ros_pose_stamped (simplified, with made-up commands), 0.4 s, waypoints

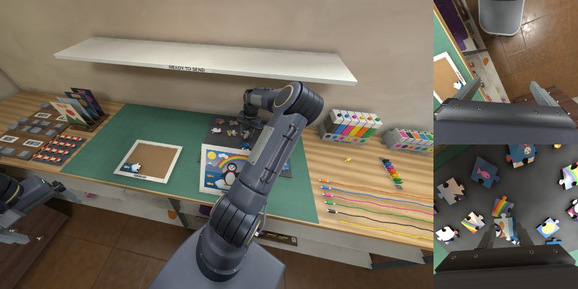R 260 -651 62, 0 0 -100, -100 -9 0, 44. L 437 88 240, 0 0 -100, 0 100 0, 110. Base. Head -53 49. Camera 19 -64 674, 39 -53 -75, -80 -60 0
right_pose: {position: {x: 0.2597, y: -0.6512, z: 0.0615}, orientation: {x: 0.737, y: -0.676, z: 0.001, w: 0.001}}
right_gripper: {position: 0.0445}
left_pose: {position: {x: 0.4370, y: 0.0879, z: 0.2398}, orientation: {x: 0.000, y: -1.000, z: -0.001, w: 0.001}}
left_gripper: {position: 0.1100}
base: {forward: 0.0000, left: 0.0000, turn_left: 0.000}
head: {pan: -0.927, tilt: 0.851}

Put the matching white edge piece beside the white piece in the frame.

right_pose: {position: {x: 0.3598, y: -0.5345, z: 0.0633}, orientation: {x: 0.612, y: -0.791, z: 0.000, w: -0.001}}
right_gripper: {position: 0.0350}
left_pose: {position: {x: 0.4370, y: 0.0878, z: 0.2397}, orientation: {x: 0.000, y: -1.000, z: 0.000, w: 0.000}}
base: {forward: 0.0000, left: 0.0000, turn_left: 0.001}
